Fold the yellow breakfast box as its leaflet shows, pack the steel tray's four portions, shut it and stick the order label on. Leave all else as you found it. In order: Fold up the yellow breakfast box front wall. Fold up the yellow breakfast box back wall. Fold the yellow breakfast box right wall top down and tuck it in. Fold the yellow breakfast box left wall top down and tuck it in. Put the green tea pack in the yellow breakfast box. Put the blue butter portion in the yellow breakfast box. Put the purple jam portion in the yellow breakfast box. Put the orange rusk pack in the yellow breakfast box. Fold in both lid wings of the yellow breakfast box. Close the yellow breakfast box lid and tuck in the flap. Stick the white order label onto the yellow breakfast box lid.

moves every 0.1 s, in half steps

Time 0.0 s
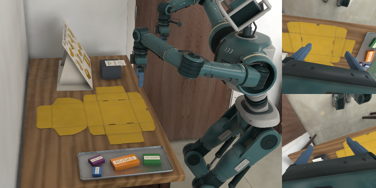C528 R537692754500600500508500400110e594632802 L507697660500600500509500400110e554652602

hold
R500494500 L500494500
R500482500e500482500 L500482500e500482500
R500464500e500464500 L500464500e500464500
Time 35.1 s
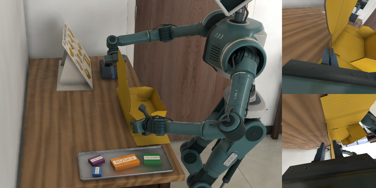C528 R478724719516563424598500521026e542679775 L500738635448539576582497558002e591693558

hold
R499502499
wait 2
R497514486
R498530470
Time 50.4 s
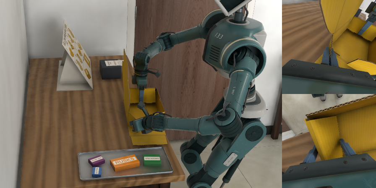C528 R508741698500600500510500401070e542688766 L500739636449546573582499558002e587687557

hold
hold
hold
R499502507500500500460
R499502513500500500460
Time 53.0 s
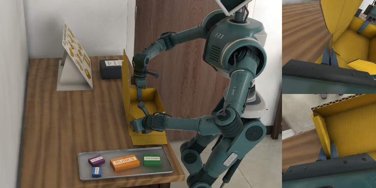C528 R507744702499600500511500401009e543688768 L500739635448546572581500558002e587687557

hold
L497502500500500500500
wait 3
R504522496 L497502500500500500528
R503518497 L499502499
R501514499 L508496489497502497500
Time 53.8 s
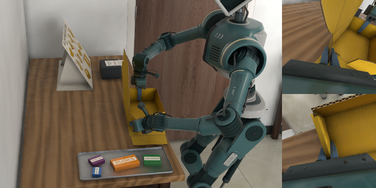C528 R507744702499600500511500401009e543688769 L500739635448546572581500558008e587687557

R501510499 L518486476
L524474464
R500508500 L527468459499502501500
R490502504501500496500 L520468460489512511500
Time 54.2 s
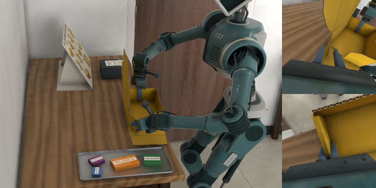C528 R507744702499600500511500401009e543688769 L505734628450548572582500557030e593681552

R476496507501498496500 L507472465478522523500
R460492512500496497500 L490484476469532531500
R453490513500494500500 L480494486464538537500
R451494513500492500500 L474498492464540540500
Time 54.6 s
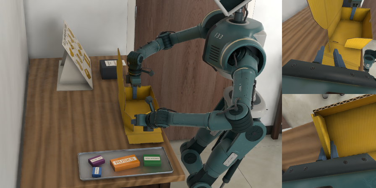C528 R500742705501600500514500401009e541686767 L504730623454553572589529535030e594679551

R451498513499492501500 L472500492464540540500
R460504512499494501500 L473502493462538538500
R473510507 L473500493462538538500
R486512503 L473500493462540538500
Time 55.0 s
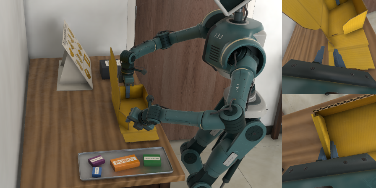C528 R491743707500600500518500402009e540685765 L498730621459560568580559497030e588681553

R496514501 L472500492462538538500
R500512503 L472502492462538538500
L470502490462538538500
L470500493464538537500
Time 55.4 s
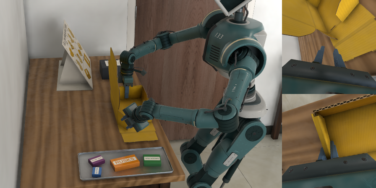C528 R491744707499600499519499402009e540685765 L492730619459567562554573457030e583682556

L473500493468534533500
R503510503503500497500 L484502496480520520500
L494502497493506507500
R503510503503500497497
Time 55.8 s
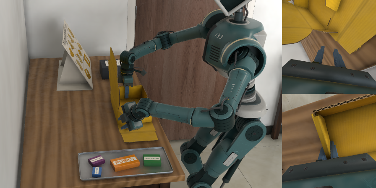C528 R491744707499600500519500402009e540685765 L489730618458570558534571439030e581682557

R503510503501500496497
R503510503501500496497
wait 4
L497502500
R503510503503500497497
R501510501503500497497
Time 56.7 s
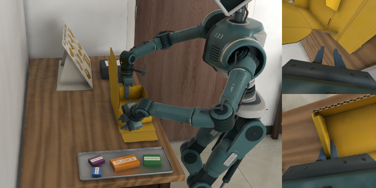C528 R491744707499600500519500402009e540685764 L489730618458570558534571439030e581682557

R501510501500500497497
hold
hold
hold
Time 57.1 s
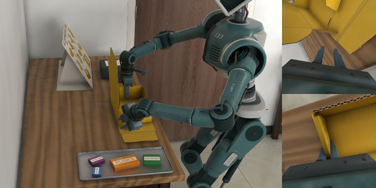C528 R491744707499600499519499402009e540686765 L489730618458570558534571439030e580682557

L492512514506508503470
L485524533510516507500
L481538551513524510500
L485542558514526511500
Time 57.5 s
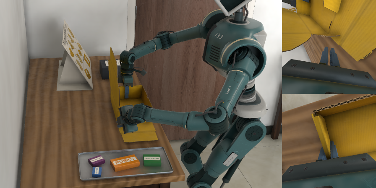C528 R491744707499600499519499402009e540686765 L486734624462564567524577440008e577688562

L516528555503520514500
L550512549490512516500
L556502555480506511500
L543502568477502506500
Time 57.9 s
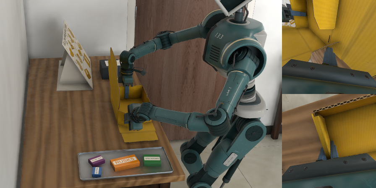C528 R491744707499600499519499402009e540686764 L494738638462565566510574433000e578690562

L518500576475496503500
L495502576475488503500
L471502570476478507500
L455500560477470511500
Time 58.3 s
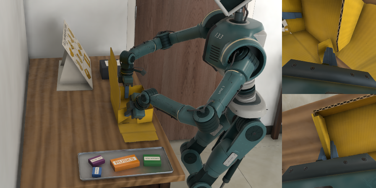C528 R491744707499600499519499402009e540685765 L492738654453574548515561422000e569692569

L454498541486476511500
L465496521493486510500
L487484502499496504500
L510466490501504496500
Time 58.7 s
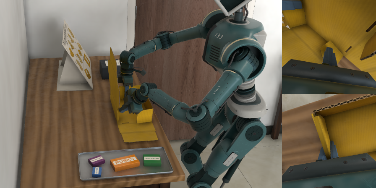C528 R491744707499600499519499402009e540685764 L487737658445573540519558421000e564695577

L524442476500512483500
L534428460500520472500
L538440433501516470500
R503510503 L540464408501508473500
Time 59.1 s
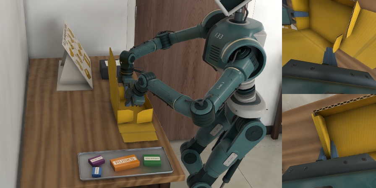C528 R491744707499600499519499402009e540685764 L495723646464581546521555419000e565684568

R503508503497500497500 L537486391500500477500
R503506503490500496500 L537496385498496482500
R501506504486500494500 L537500385497494483500
R501504504486500494500 L537502385497492483500
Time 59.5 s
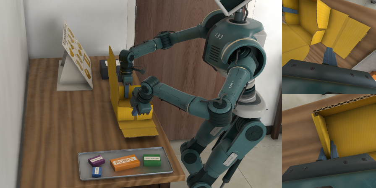C528 R490744707501600492519492402009e541686767 L503721622474586544531550419000e578677556

R503502503487502496500 L535512391501492484500
R503500503486502494500 L530532401504494487500
R503498503486500494500 L518566433507498496500
R501498501487500496500 L507592473514500503500
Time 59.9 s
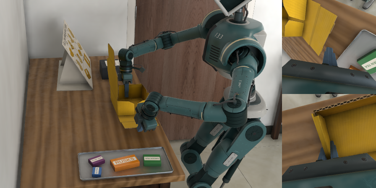C528 R491743708503598483519482403009e543687770 L508728605478586546536551422000e589673550

L496578527530506513500
L486546568543510519500
R500498500499500499500 L482518584537512517500e483544523
R500498500500500500500 L482504584524514510500e469536526
